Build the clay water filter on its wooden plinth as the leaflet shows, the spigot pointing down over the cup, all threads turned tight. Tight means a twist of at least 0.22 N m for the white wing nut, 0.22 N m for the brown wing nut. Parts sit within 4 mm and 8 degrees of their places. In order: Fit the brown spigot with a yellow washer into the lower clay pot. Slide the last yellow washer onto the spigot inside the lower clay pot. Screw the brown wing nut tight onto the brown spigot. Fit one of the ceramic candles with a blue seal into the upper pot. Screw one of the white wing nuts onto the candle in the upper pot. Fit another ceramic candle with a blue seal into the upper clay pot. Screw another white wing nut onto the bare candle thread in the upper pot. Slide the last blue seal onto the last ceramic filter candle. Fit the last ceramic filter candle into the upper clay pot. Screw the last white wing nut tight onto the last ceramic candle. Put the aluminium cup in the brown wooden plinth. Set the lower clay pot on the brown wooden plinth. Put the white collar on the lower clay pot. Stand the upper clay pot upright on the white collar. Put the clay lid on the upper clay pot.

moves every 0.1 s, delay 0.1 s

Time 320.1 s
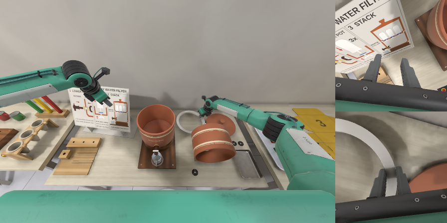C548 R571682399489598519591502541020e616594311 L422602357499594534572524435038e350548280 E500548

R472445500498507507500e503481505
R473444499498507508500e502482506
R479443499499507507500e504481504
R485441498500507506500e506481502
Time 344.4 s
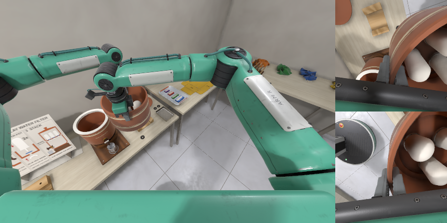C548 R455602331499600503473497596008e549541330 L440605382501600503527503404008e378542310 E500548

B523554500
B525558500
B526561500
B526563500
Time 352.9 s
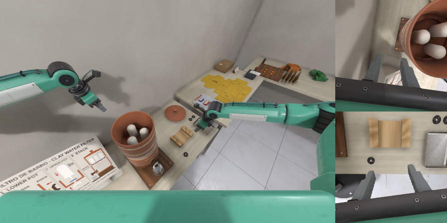C548 R554660357483597518559495581064e635569303 L418604348512597519572505430036e345549272 E500548

R528527513502507501500
R515515507501504501500
R504504501
R500499499
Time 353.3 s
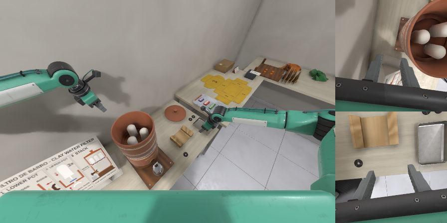C548 R563670362483596521566495575064e637574299 L418604348512597519572505430036e345549272 E500548

L500499498
hold
hold
L500500500
R498499501 L499501500
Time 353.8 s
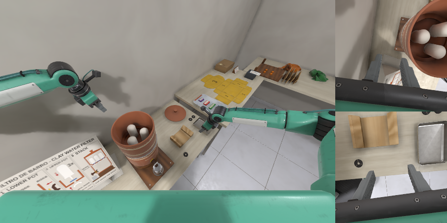C548 R564670362483596521566495575064e638575299 L418604348512597519572505430036e345549272 E500548

L499502500
R499500500
hold
R500499499 L501499499
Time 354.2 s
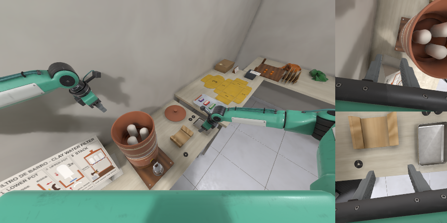C548 R563670363483596521566495575064e637575299 L417605349512597519572505430036e346549272 E500548

hold
B500499501
B501495507
B502489518
B503482531
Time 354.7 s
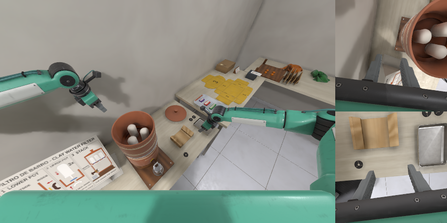C548 R563670363483596521566495575064e638575298 L418605349512597519572505430036e346549273 E500548

B504475541
B505468550
B506463559
B507460567
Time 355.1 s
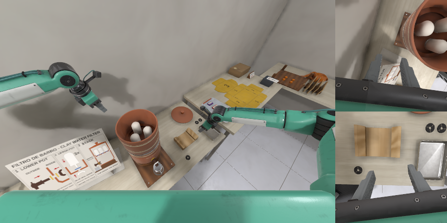C548 R563670363483596521566495575064e637575296 L418605349512597519572505430036e345549275 E500548

B508457572
B509454576
B510453578
B510452579
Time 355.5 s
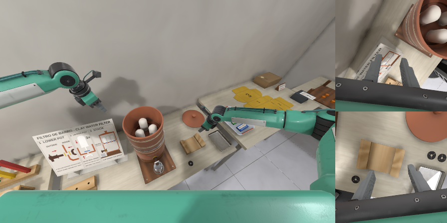C548 R563670363483596521566495575064e637575295 L417605349512597519572505430036e345549276 E500548

B510453578
B509455575
B508458570
B507462563
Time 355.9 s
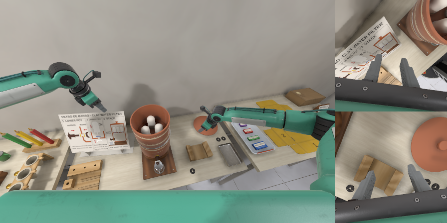C548 R563670363483596521566495575064e636575296 L417605349512597519572505430036e344549276 E500548

B506467555
B505472545
B503479535
B502486524
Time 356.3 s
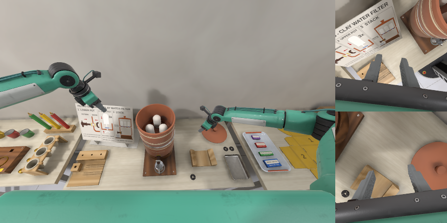C548 R563670363483596521566495575064e636575297 L417605349512597519572505430036e345549274 E500548

B501493513
hold
hold
hold
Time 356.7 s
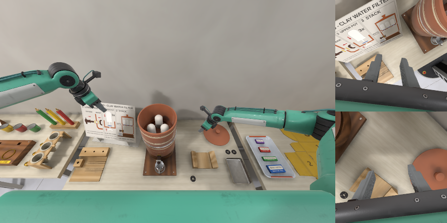C548 R563670363483596521566495575064e637575299 L417605349512597519572505430036e345549272 E500548

hold
hold
R514507506500504501500
R528515513500507502500
